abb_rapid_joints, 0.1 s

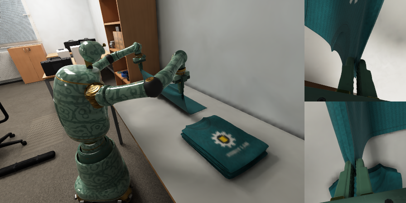R joints 121 48 -91 81 -126 122 -99, 603 -320 212, 8 0 -100, 100 1 8, 6. L joints 114 45 -80 80 138 -130 -7, 606 304 214, 8 0 -100, -100 -1 -8, 7. Torso joints 196. Base. Camera 59 -1014 623, 38 79 -48, 88 -47 -9
T_ROB_R: MoveAbsJ [120.8,47.5,-91.0,80.6,-126.0,122.0,-99.1], vmax, fine, tool0;
T_ROB_R: g_MoveTo 5.8;
T_ROB_L: MoveAbsJ [114.4,45.2,-80.3,80.3,138.1,-130.1,-7.0], vmax, fine, tool0;
T_ROB_L: g_MoveTo 6.7;
Set_torso [196.3];
Set_base [0.0,0.0,0.0];

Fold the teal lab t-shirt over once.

T_ROB_R: MoveAbsJ [119.8,51.8,-89.5,88.6,-126.2,120.8,-94.7], vmax, fine, tool0;
T_ROB_R: g_MoveTo 7.9;
T_ROB_L: MoveAbsJ [113.4,49.4,-79.9,88.5,136.6,-127.7,-4.7], vmax, fine, tool0;
T_ROB_L: g_MoveTo 7.4;
Set_base [0.0,0.1,0.0];
